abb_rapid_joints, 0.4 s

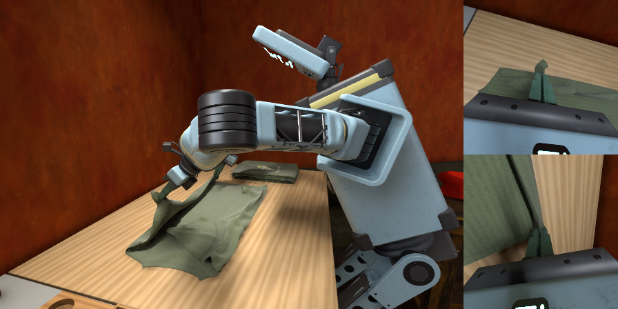R joints 117 49 -106 105 62 -62 -24, 583 -252 58, 44 0 -90, 90 0 44, 4. L joints 132 53 -118 121 44 -60 86, 571 246 132, 69 0 -73, -1 -100 0, 3. Torso joints 404. Base. Camera 145 919 427, 29 -93 -21, -95 -30 1
T_ROB_R: MoveAbsJ [117.3,48.8,-106.2,104.9,61.8,-61.8,-24.1], vmax, fine, tool0;
T_ROB_R: g_MoveTo 3.7;
T_ROB_L: MoveAbsJ [132.2,52.7,-118.4,121.1,43.5,-60.3,85.5], vmax, fine, tool0;
T_ROB_L: g_MoveTo 2.7;
Set_torso [404.3];
Set_base [0.0,0.0,0.0];

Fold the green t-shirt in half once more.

T_ROB_R: MoveAbsJ [115.6,51.0,-106.9,109.9,53.0,-60.9,-18.0], vmax, fine, tool0;
T_ROB_R: g_MoveTo 1.6;
T_ROB_L: MoveAbsJ [126.3,55.1,-119.3,127.3,32.0,-63.4,92.6], vmax, fine, tool0;
T_ROB_L: g_MoveTo 0.7;
